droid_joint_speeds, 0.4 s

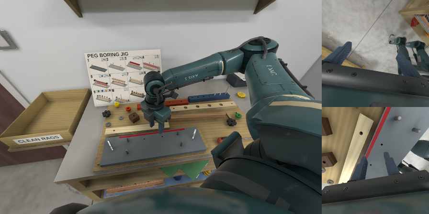R joints 101 57 -111 123 -91 77 -37, 373 -226 89, -1 -1 -100, -98 -21 1, 41. L joints 46 114 -31 107 111 -102 4, 271 513 288, 0 0 -100, 0 -100 0, 110. Torso joints 421. Base. Head -36 42. Camera 97 -49 496, 60 -44 -67, -59 -81 0

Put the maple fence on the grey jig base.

[-0.15, -0.53, 0.16, -0.70, 0.14, 0.01, 1.11, 0.62, 0.01, 0.01, -0.03, 0.02, 0.00, 0.03, 0.00, 0.00, 0.007, 0.000, 0.000, 0.000, 0.00, 0.00]
